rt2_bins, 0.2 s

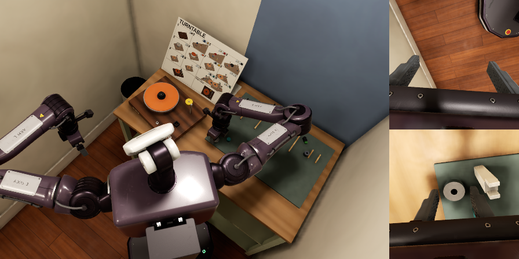R 367 -297 36, -1 0 -100, 60 -80 0, 50. L 384 301 188, 0 0 -100, -94 -34 0, 110. Base. Camera -205 13 1293, 45 -15 -88, -22 -97 6

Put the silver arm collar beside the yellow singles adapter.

0 128 128 121 128 128 128 139 128 128 128 128 128 128 0 128 128 128
